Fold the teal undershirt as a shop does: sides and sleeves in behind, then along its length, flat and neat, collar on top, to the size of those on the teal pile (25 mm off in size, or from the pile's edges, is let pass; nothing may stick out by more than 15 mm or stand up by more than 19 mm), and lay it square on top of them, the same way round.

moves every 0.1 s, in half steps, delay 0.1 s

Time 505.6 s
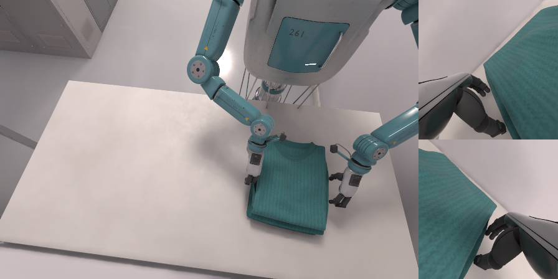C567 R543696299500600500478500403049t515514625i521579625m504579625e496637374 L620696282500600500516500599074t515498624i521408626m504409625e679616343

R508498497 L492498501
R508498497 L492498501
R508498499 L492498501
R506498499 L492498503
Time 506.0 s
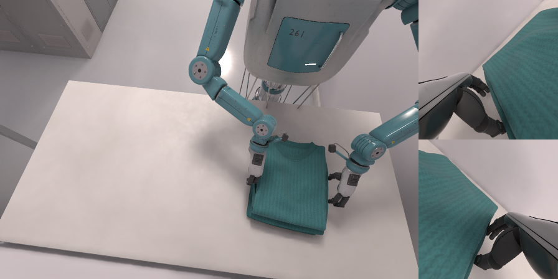C567 R544696299500600500478500403049t515514625i521579625m504579625e497637374 L618696282500600500516500599074t515498624i521408626m504409625e678617343

R506498499 L492498503
R508498499 L492498501
R508498499 L492498501
R508496499 L492498501
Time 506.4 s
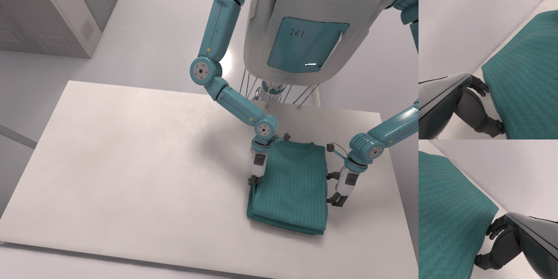C567 R546695299500600500478500403049t515514625i521579625m504579625e498637373 L617695283500600500516500599074t515498624i521408626m504409625e677617343

R508496499 L492496501
R508496499 L492496501
R506496499 L494496501
hold
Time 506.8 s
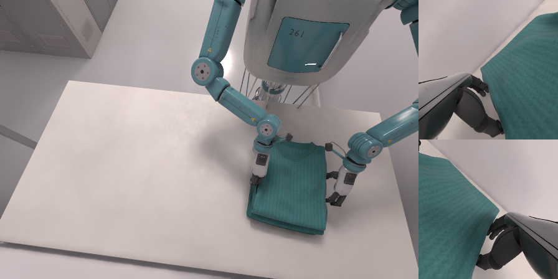C567 R547695298500600500478500403049t515514625i521579625m504579625e499637372 L615695283500600500516500599074t515498624i521408626m504409625e676617342

hold
hold
Ri501501501
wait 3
R496500501i500499500 L504498499
R490498501 L510498499
R486496502 L514496498
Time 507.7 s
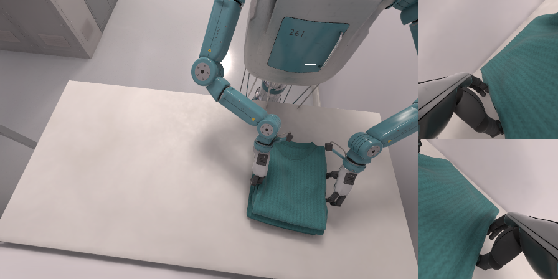C567 R547694298500600500478500403050t515514625i522580626m504579625e499637373 L616694283500600500516500599074t515498624i521408626m504409625e677617343

R482494502 L518494498
R480492505 L520492497
R478490505 L522490497
R478488505 L522488497500502500500
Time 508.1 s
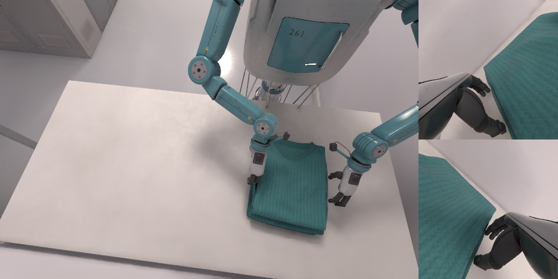C567 R543693299500600500478500403050t515514625i522579626m504579625e495636374 L619693282500600500516500599074t515498624i521408626m504409625e680615344

R480486505 L522486499
R480484505 L522484499500502500500
R480484503 L520484499
R480482503500498500500 L520484499500502500500
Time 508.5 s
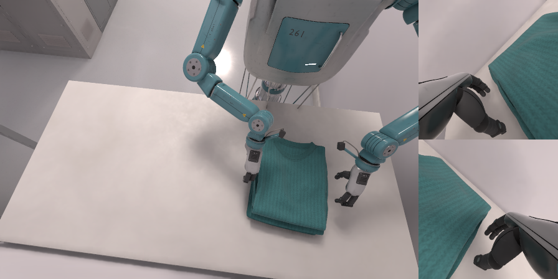C567 R539690300500600500478500403050t515514625i522579626m504579625e491635375 L624690282500600500518500598074t515498624i521408626m504409625e684612345

R482484504e478486501 L518484502
R484484504 L514484500500502500500
R488486502 L512484500
R490486501 L510486501
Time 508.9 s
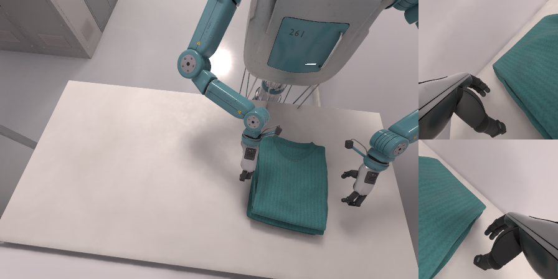C567 R536687301500600500479500402050t515514625i522579626m504579625e487633376 L627687282500600500519500598074t515498624i521408626m504409625e687611346

R494490501 L506490501
R496494501
hold
hold
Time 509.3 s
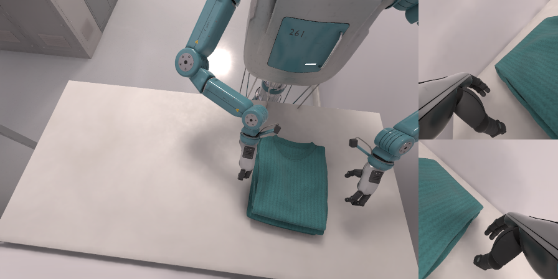C567 R534684301500600500479500402050t515514625i522579626m504579625e486632376 L629685282500600500519500598074t515498624i521408626m504408625e688609347

hold
R503498494t500505500i500494499m500495500 L496498502t500494500i500505500m500506500
R504496487 L493496505t500488500i500510500m500511500
R508494481t500505500i500494500m500495500 L489494506500502500500t500487500i500511500m500512500
R509494479t500505500i500496500m500495500 L485494508t500488500i500511500m500512500
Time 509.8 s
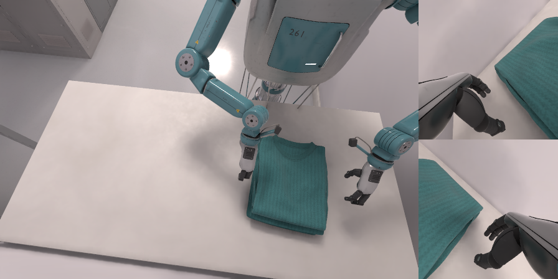C567 R535684300500600500478500402041t515518625i522574625m504575625e487632375 L628684283500600500519500598059t515490624i521416626m504416625e688609347

R511494474t500504500i500496500m500495500 L481492510t500495500m500507500e495494493
R510494470t500504500 L479494513t500498500i500502500m500501500
R514494468t500503499i499497500m500499500 L477494511t500501500i500502500m500502500
R514496466t500502500i500499500 L477496513t500497500i500505500m500504500
